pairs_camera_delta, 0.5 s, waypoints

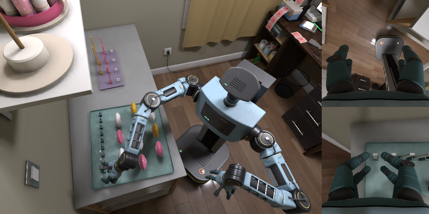R -282 352 1013, -63 51 59, -21 -84 50, 23, tips 19 -20 131, 19 20 131, -19 20 131, -19 -20 131. L 291 384 968, -3 51 86, -70 -63 35, 112, tips 19 66 131, 19 -66 131, -19 -66 131, -19 66 131. Base. Camera 1157, 3 -52 -86

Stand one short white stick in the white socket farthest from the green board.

R: position x=-8 y=+15 z=+22 grip=-10 thumb thumb_x=+0 thumb_y=+3 thumb_z=-1 index index_x=+0 index_y=-3 index_z=-1 middle middle_x=+0 middle_y=-3 middle_z=-1 ring ring_x=+0 ring_y=+3 ring_z=-1 | L: position x=+0 y=+0 z=+0 | base forward=+0 left=+0 turn_left=+0.0
